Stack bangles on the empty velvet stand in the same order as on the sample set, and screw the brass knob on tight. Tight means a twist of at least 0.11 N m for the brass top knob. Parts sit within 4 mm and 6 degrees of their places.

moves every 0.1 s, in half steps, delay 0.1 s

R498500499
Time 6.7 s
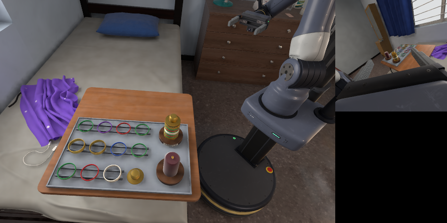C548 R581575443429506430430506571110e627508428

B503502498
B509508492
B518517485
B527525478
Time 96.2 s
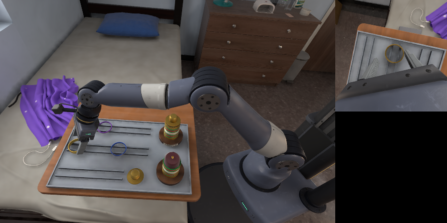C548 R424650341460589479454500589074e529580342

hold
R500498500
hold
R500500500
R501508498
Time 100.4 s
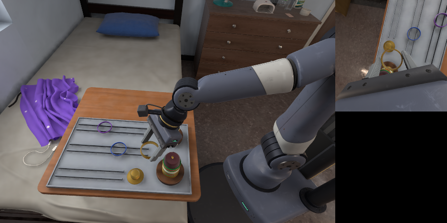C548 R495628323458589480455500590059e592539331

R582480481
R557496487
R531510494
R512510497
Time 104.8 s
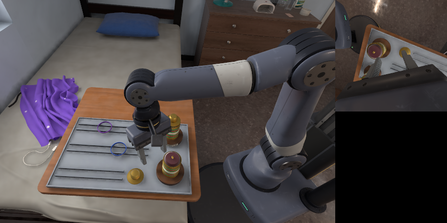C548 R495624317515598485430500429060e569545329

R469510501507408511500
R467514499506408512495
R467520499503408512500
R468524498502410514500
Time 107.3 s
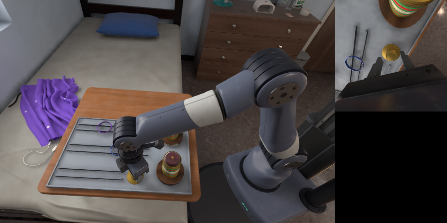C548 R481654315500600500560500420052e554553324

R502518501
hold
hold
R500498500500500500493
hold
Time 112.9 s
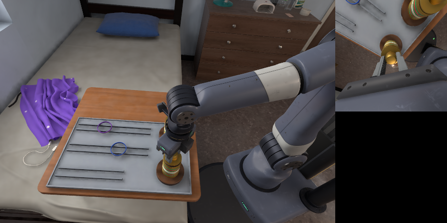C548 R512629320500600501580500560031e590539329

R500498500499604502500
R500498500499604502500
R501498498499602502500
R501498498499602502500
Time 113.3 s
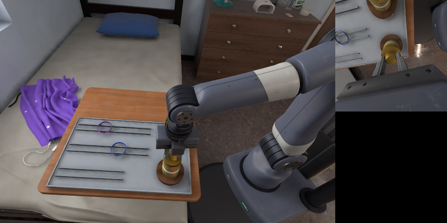C548 R512629320500600500599500487031e590539329

R500498500499604502500
R500498500499604502500
R501498498499604502500
R501498498499604502500
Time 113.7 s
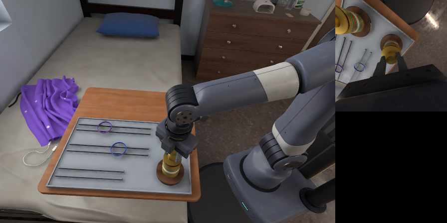C548 R512629320500600500562500421031e590539329

R501498498500604500500
R501498498500604500500
R501498498499604502500
R501498498499604502500
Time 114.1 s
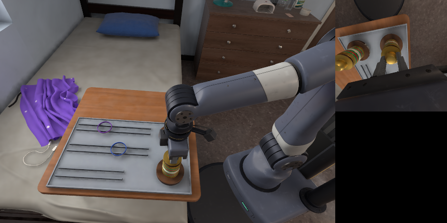C548 R512629320501600500498500400031e590539329

R501498498499604502500
R501498498499602502500
R501498498499604502500
R501498498499604502500
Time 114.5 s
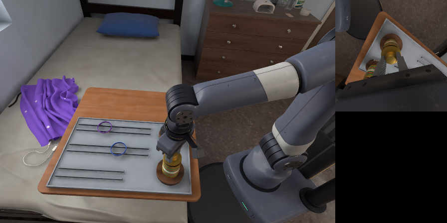C548 R512629320500600500422500438030e590539329

R501498498499602502500
R501498498499602502500
R501498498500604503500
R500498497500604503500
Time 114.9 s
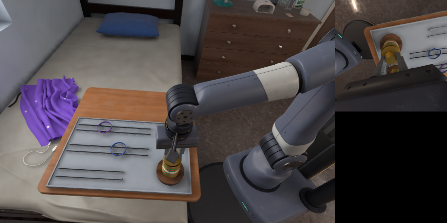C548 R512629320500600500401500510030e590539329

R501498498499604502500
R500498500499604502500
R500498500499604502500
R501498498500598503500
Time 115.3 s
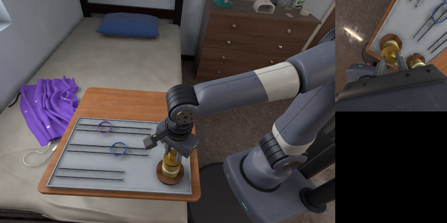C548 R512629320500600500437500578030e590539329

R501498498500558503500
R500498500500522500500
hold
hold
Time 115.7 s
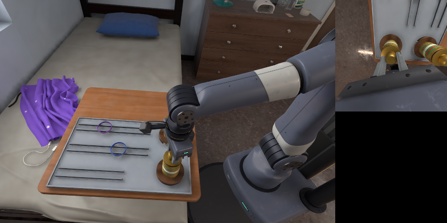C548 R512629320500600500469500595030e590539329

R501498498500498500515
R500498500500498500511
hold
R502500501
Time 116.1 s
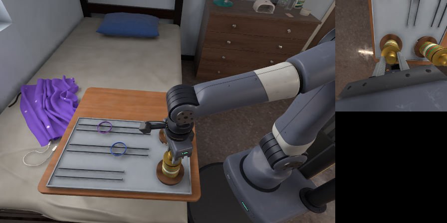C548 R512629320500600500469500595041e590539329

R502500501500492500500
R502500501500454500500
R500500500500414500500
R500500500501394498500
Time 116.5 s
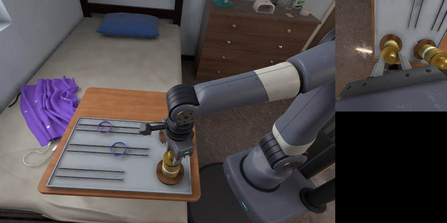C548 R512629320500600500447500585041e590539329

R500500500501390498500
R502500501500390500500
R502500501498390499500
R502498501501390498500
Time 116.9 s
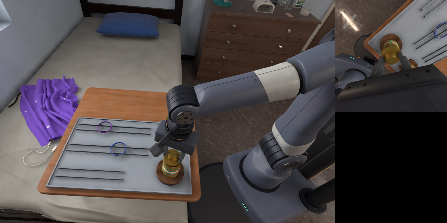C548 R512629320499600500402500519041e590539329

R499498502501390498500
R500500500501390498500
R500500500500390497500
R502500501498390499500
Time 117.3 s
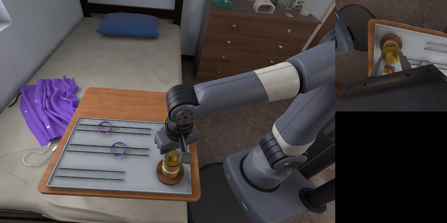C548 R512629320500600500420500440041e590539329

R502500501500390500500
R502498501501392498500
R500498500501390498500
R499500502501390498500
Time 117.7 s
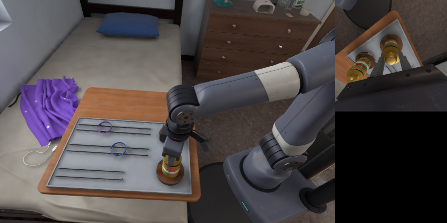C548 R512629320500600500490500401041e590539329

R502500501501390498500
R502500501500390497500
R502500501498390499500
R500500500500390500500
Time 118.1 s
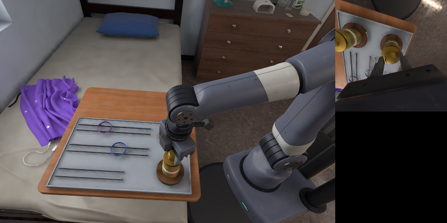C548 R512629320501600500567500426041e590539329

R500498500501390498500
R500498500501390498500
R499500502500390500500
R502500501500390500500
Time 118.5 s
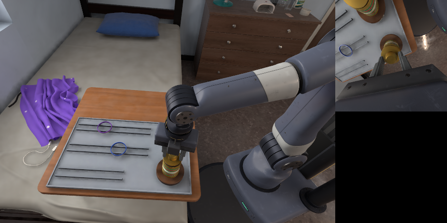C548 R512629320500600500600500499041e590539329

R502500501501390498500
R500498500501390498500
R500498500501390498500
R502500501500390500500
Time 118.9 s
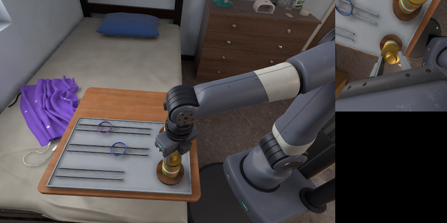C548 R512629320500600501568500573041e590539329

R502500501498396499500
R499500502500436500500
R499500502500478500500
hold
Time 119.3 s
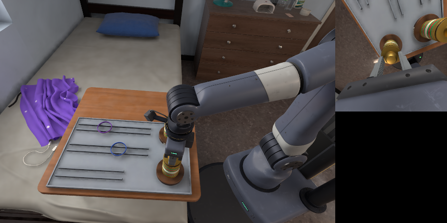C548 R512629320499600500515500599041e590539329

R500498500500500500493
hold
hold
R502500501500502500493
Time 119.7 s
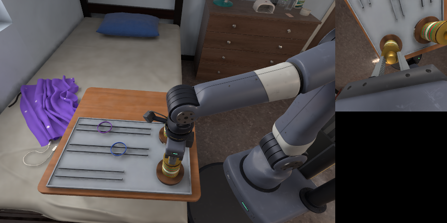C548 R512629320500600500515500599034e590539329

hold
R500500500500500500493
hold
R500500500500500500493
R500500500500508500500
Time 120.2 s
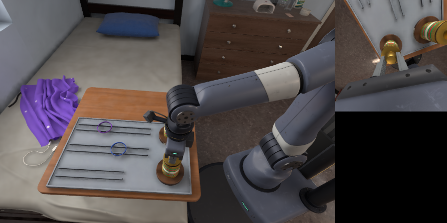C548 R512629320500600500515500599031e590539329

R500500500500546500500
R500500500499588502500
R500500500499606502500
R500500500499608502500
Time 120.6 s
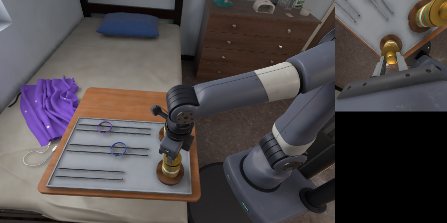C548 R512629320500600500564500577031e590539329

R500500500499612502500
R500500500499612502500
R500500500499608502500
R500500500499610502500
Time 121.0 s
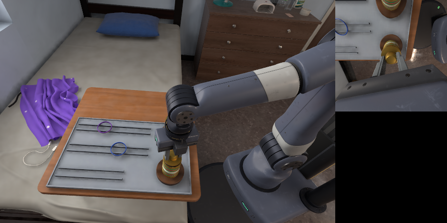C548 R512629320500600500600500505031e590539329

R500500500499610502500
R500500500499610502500
R500500500499612502500
R500500500500610503500
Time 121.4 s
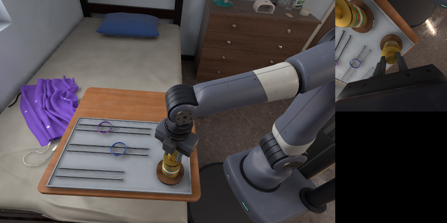C548 R512629320501600500571499429031e590539329

R500500500500610503500
R500500500499608502500
R500498500499610502500
R500498500500612500500
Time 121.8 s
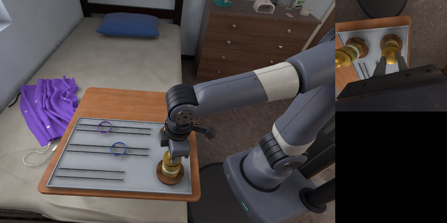C548 R512629320500600500495500400031e590539329

R500498500499608502500
R500498500499610502500
R500498500499612502500
R500498500499612502500
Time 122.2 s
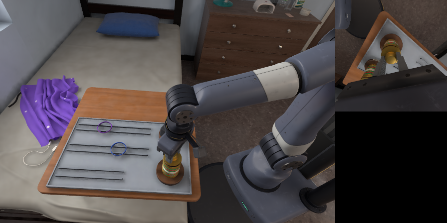C548 R512629320500600500424500435031e590539329

R500498500500612503500
R500498500500610503500
R500498500499610502500
R500498500499608502500
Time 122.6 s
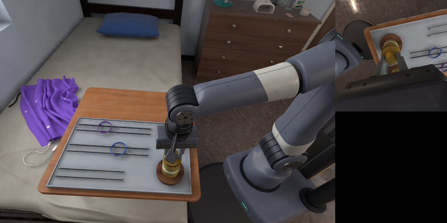C548 R512629320500600500401500514031e590539329

R500498500500610503500
R500498500500610503500
R500498500500610503500
R500498500500604503500
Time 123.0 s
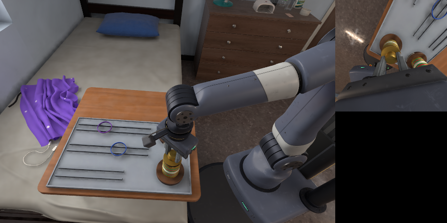C548 R512629320500600500443500582031e590539329

R500498500500564503500
hold
R500498500500504500500
hold
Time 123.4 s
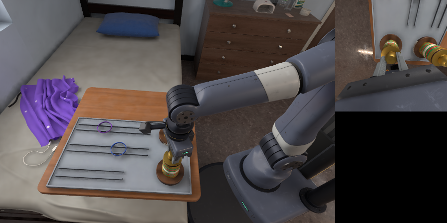C548 R512629320500600500469500595031e590539329

hold
R500498500500500500514
R500498500500500500511
hold
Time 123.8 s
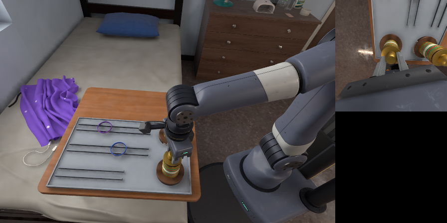C548 R512629320500600500469500595041e590539329

R502500501
R502500501500492500500
R502500501500454500500
R502500501500412500500
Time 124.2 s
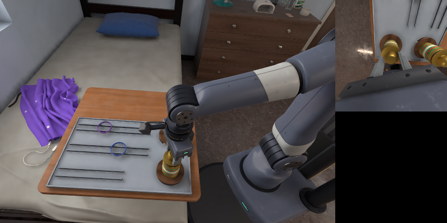C548 R512629320500600500455500590042e590539329

R500500500500392500500
R500500500501390498500
R500500500501390498500
R502500501498390499500
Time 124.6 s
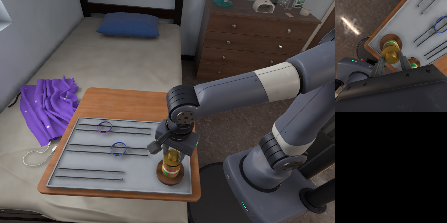C548 R512629320500600500404500529042e590539329

R502500501498390499500
R500498500501390498500
R500498500501390498500
R502500501500390500500
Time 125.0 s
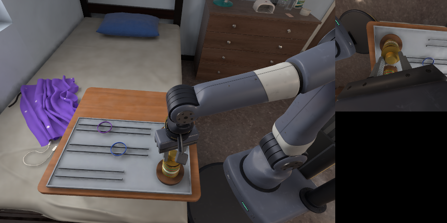C548 R512629320500600500414500449042e590539329

R502500501500390500500
R500500500501390498500
R499500502501390498500
R500500503500390497500
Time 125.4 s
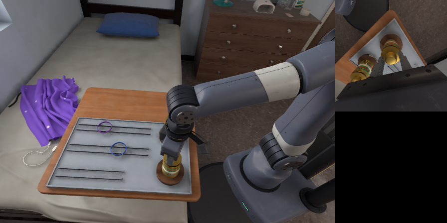C548 R512630320500600500479500402042e590539329

R502498501500388497500
R500498500501388498500
R500500500500390500500
R502500501500390500500
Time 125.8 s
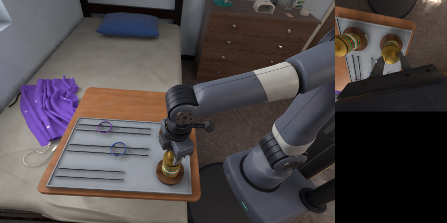C548 R512629320500600500559500419042e590539329

R502500501501390498500
R500498500501390498500
R500498500501390498500
R502500501500390500500
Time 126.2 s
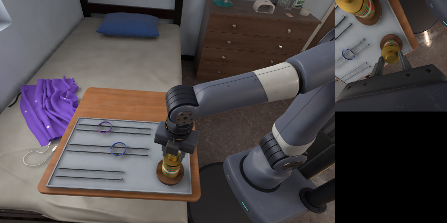C548 R512629320500600501599500489042e590539329

R502500501498390499500
R499500502501390498500
R499500502501390498500
R500500500500390500500
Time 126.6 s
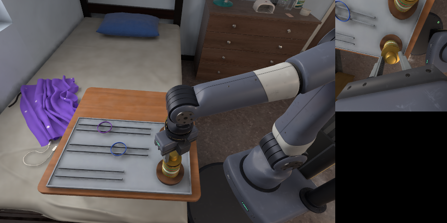C548 R512629320500600501575499566042e590539329

R502498501500392500500
R502498501501400498500
R500500500501436498500
R500500500
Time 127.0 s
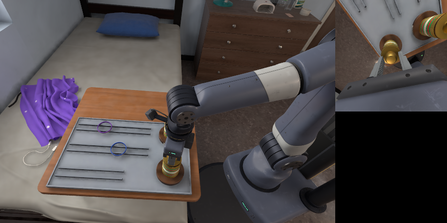C548 R512629320500600501519499598042e590539329

hold
R502498501499500502493
hold
hold
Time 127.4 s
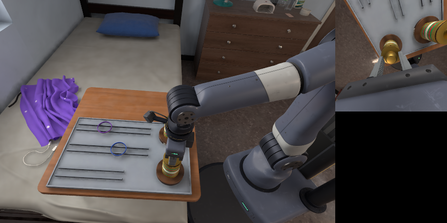C548 R512629320499600500515500599035e590539329

R500500500500500500493
hold
R500500500500500500493
hold
